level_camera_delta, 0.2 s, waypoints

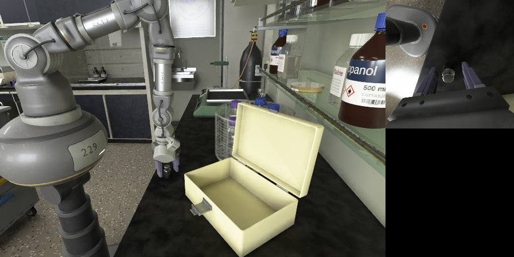R -112 462 723, 0 100 0, 87 0 50, 58. Camera 489, -1 37 93, 100 4 0

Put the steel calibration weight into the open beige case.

R499505499500500500460
